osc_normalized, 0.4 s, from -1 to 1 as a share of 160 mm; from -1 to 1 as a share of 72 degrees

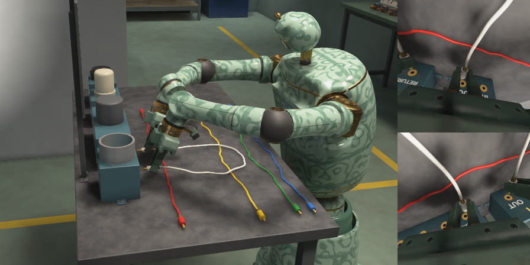R 680 43 48, 41 22 -89, 0 97 24, 14. L 680 167 47, 40 -3 -91, 0 100 -3, 14. Base. Camera 873 1456 754, -23 -88 -41, -97 23 3

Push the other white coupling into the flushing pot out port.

[0.069, -0.038, -0.003, 0.000, 0.000, 0.000, 0.98, 0.067, 0.034, -0.003, -0.001, -0.005, -0.004, 1.00, 0.000, 0.000, 0.000]
